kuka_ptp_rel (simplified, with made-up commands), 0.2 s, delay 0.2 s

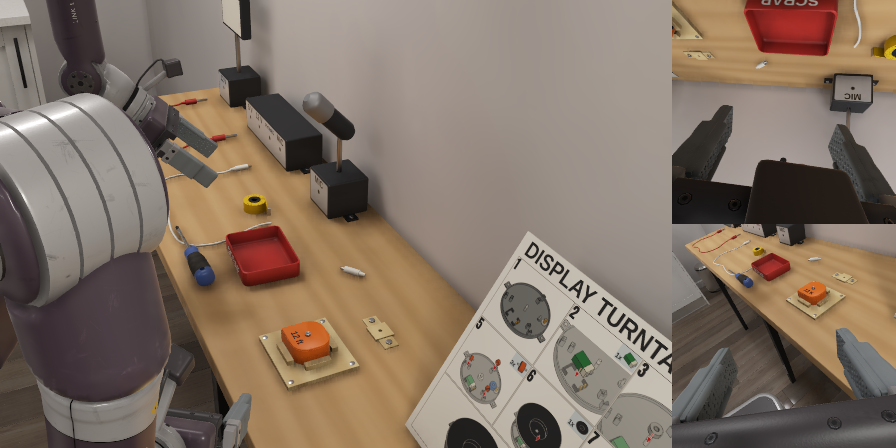R joints 59 57 10 126 -118 -59 170, 280 -231 1041, 37 83 -41, 90 -43 -5, 94. L joints 36 -1 68 112 133 47 1, 381 273 1058, 73 -13 -67, 17 98 0, 94. Torso joints 866. Base. Camera 242 -793 1589, 27 81 -52, 95 -31 1

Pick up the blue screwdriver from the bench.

R: PTP_REL {A1 -0.02, A2 -0.20, A3 0.15, A4 0.32, A5 0.21, A6 0.17, A7 -0.38}
L: PTP_REL {A1 0.50, A2 0.15, A3 -0.06, A4 -0.03, A5 -0.53, A6 0.10, A7 0.05}
SET_base({forward 27.6, left -28.4, turn_left 5.56})
